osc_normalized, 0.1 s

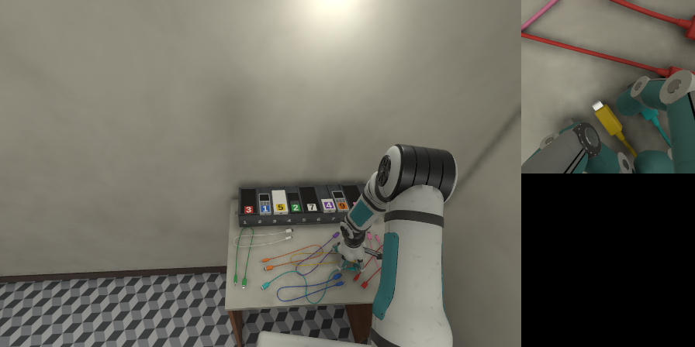R 521 -114 12, 4 -22 -97, -16 96 -23, 39, tips 0 28 100, 23 -8 139, 16 22 108, -16 22 108, -23 -8 138. Base. Camera 25 196 922, 72 8 -69, 11 -99 0

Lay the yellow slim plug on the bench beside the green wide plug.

[-0.004, 0.001, -0.025, 0.012, 0.003, -0.002, 0.51, 0.000, 0.000, 0.000, -0.016, 0.005, -0.009, 0.000, 0.000, 0.000, 0.000, 0.000, 0.000, 0.020, 0.005, -0.012, 0.000, 0.000, 0.000]
